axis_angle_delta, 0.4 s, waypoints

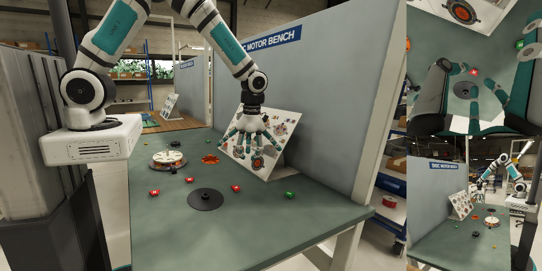R 559 -9 132, -1 1 -100, -39 -92 -1, 45, tips 0 -31 146, 113 -37 129, 17 24 146, -18 25 146, -113 -37 129. Base. Camera 280 -595 389, 18 94 -28, 98 -19 -1

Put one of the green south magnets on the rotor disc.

position: 10.6 -9.5 -8.0; rotation: -0.08 -0.09 -0.99 10.0; thumb: 0.0 0.0 0.0; index: 0.0 0.0 0.1; middle: 0.0 0.0 0.0; ring: 0.0 -0.1 0.0; little: 0.0 -0.1 0.0
base: 0.0 0.0 0.0
